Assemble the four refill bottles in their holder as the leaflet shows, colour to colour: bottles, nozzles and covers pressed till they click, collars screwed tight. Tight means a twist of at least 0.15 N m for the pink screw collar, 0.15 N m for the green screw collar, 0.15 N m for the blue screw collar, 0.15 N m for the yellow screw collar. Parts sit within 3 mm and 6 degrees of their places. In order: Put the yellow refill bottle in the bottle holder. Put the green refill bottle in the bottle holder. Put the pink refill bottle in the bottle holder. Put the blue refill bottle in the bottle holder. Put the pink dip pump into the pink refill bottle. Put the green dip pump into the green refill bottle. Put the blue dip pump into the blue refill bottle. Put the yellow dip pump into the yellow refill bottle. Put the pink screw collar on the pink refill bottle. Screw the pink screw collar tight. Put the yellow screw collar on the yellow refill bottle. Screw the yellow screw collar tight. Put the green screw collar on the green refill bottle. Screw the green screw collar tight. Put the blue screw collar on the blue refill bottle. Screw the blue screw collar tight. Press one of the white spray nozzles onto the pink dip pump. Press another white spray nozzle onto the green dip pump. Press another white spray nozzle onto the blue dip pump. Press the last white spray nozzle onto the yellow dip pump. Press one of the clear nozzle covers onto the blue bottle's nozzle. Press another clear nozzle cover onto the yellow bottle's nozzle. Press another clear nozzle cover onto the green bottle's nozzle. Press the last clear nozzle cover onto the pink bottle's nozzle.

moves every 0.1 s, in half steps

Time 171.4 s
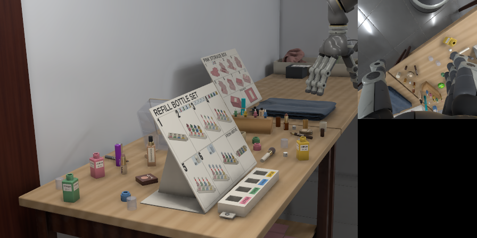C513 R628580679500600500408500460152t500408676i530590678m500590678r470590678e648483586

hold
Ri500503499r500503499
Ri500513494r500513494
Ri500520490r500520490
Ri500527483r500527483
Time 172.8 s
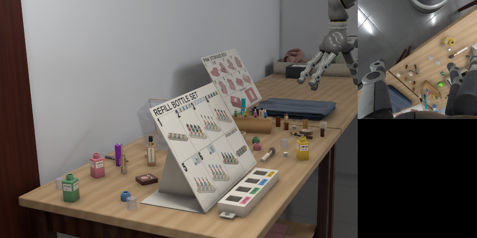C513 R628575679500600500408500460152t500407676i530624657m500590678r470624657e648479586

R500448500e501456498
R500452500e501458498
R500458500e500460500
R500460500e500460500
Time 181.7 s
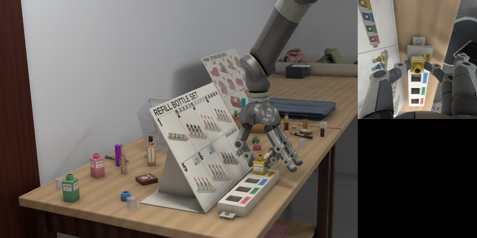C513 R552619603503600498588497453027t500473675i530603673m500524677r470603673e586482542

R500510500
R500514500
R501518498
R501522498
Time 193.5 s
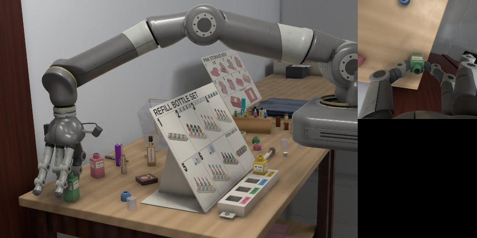C513 R418620580499600498471497404027t500472675i530611668m500523677r470614666e512519585

R500480500i500497502r500495503
R500480500t500527489r500496503
Ri500502499r500497502
R501496502r500495503
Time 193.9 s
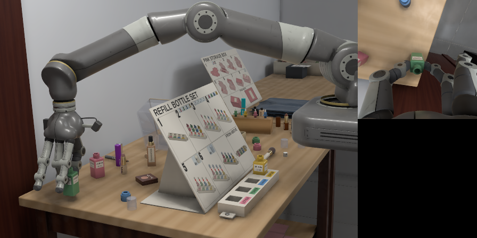C513 R418616580499600498471497404027t500473675i530606671m500523678r470609669e513518585

Rr500498501
Ri500501499r500498501
Rr500497502 B499500500
B490500500
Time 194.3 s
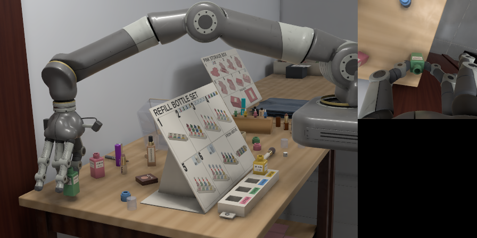C513 R418617581499600498471497404027t500473675i530607670m500523678r470605672e513518585

Ri500497502r500497502 B476500499
B461500500
R503494497i500496502r500500499 B453500501
Ri500499500r500501499 B452500501
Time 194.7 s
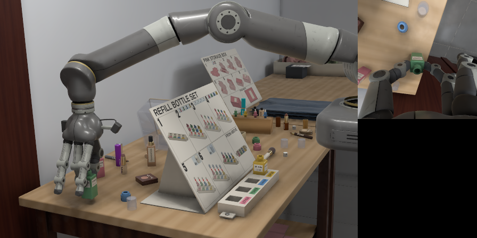C513 R434616573499600498470497405027t500473675i530603673m500523678r470602673e526518578

Ri500499500r500499500 B460500501
Ri500497501r500496502 B473500501
Ri500495502
Ri500495502r500496502
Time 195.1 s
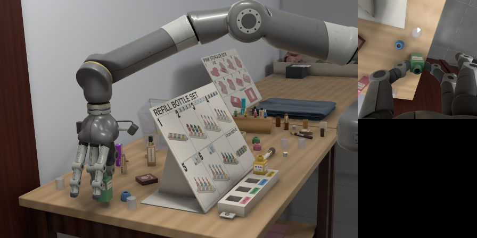C513 R442616567499600498471498404027t500473675i530599674m500523678r470600674e537518572

Ri500495502r500497501
hold
Ri500497501r500497501
hold
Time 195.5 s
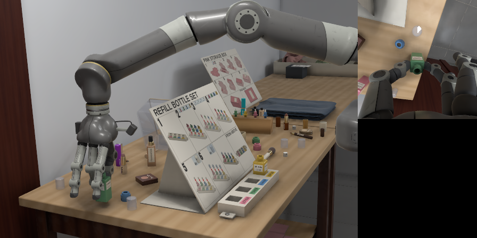C513 R442616568499600498470498404027t500473675i530596676m500523678r470597675e537518572

hold
hold
hold
R502498499
R505484492
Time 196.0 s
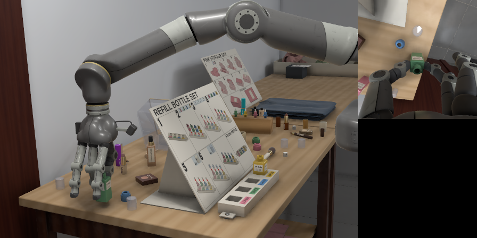C513 R442616568499600498470498405027t500473675i530594676m500523678r470595676e537517572

R510468481500502500500
R526460461
R544458439500502500500
R555462429500504500500
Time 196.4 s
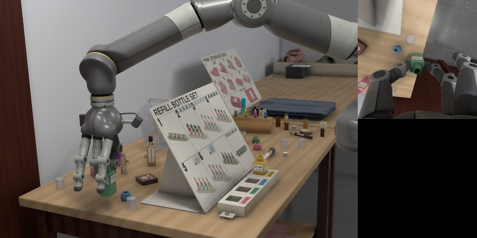C513 R448609560499600498469497405027t500473675i530594676m500523678r470595676e541506568

R561468427
R567474431499504498500
R571478438499504498500
R579480448499504498500
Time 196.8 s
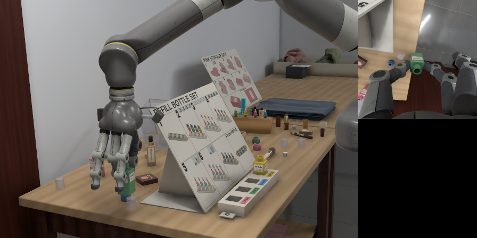C513 R462603544499600497466497406027t500473675i530594676m500523678r470595676e551491562

R587482458499504498500
R592486473500504500500
R596490489500504500500
R596492506501504497500
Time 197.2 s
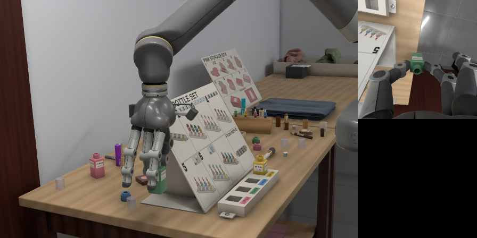C513 R483600538498600497463497407027t500473675i530594676m500523678r470595676e564476561

R594496519501504497500
R591500533499504498500
R588502545499504498500
R583504553499504498500
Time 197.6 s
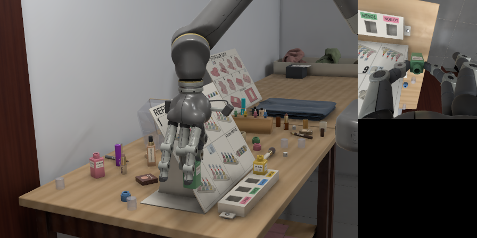C513 R503599545498600498460497408027t500473675i530594676m500523678r470595676e577466564

R578506557499504498500
R575510560501504497500
R574514564501504497500
R573518565499504498500
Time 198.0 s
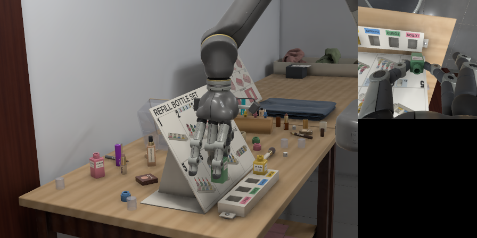C513 R521602558498600497457497410027t500473675i530594676m500523678r470595676e588460569

R568522565499504498500
R559530557502504499500e514494510
R546534545502504499500e500500506
R529532528e489504506
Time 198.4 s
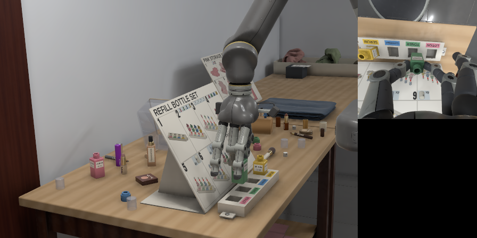C513 R534608570498600497454497411027t500473675i530594676m500523678r470595676e592458573

R514526514500502500500
R506514504500502500500
hold
hold
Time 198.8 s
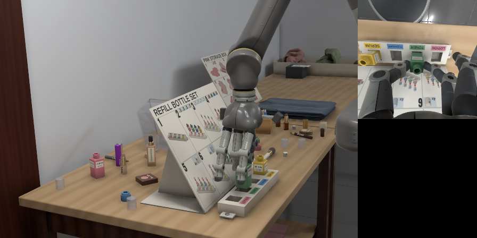C513 R536612572498600497453497412027t500473675i530594676m500523678r470595676e590459574

hold
R498500501
R498502501
R497504499499498498500
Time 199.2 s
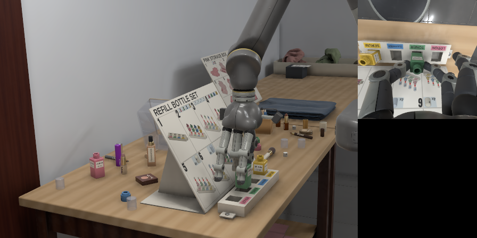C513 R536612572499600497453497412027t500473675i530594676m500523678r470595676e589459574

R499508498
R500510500500500500500
R500510500
R500510500
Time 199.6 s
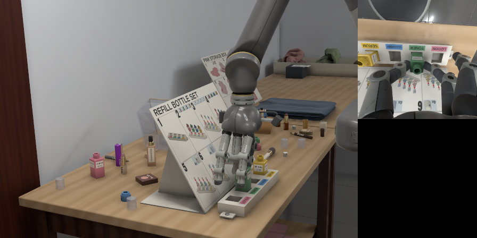C513 R536614572499600497454497411027t500473675i530594676m500523678r470595676e587460574

R500512500
R500512500
R500510500
R500510500
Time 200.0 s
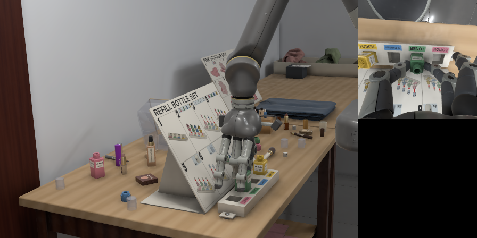C513 R536617572499600497454497411027t500473675i530594676m500523678r470595676e585461574

R500510500
R501510502
R501512502
R500512500
